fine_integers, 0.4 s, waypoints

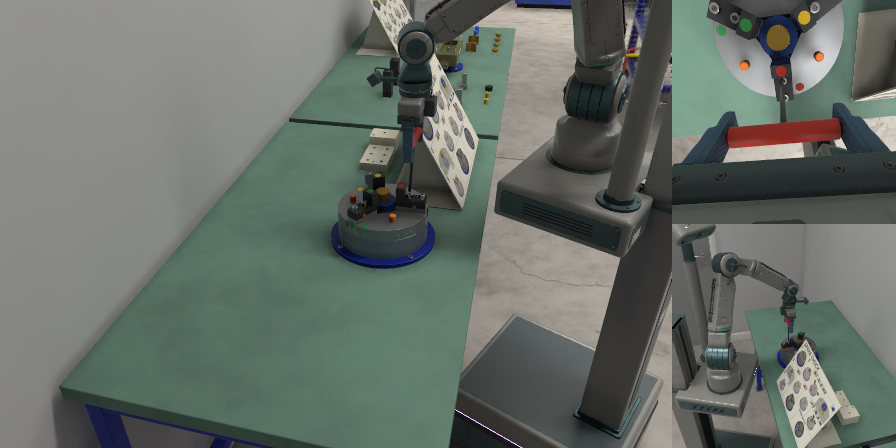R 305 360 1089, -1 0 -100, 38 -92 0, 95. Base. Camera -357 1366 1679, 56 -62 -55, -76 -65 -4
30481,36033,108866,30784,6129,-150,9513,0,0,0

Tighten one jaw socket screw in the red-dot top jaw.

30894,35940,108900,25051,18856,-121,8524,-3,7,4
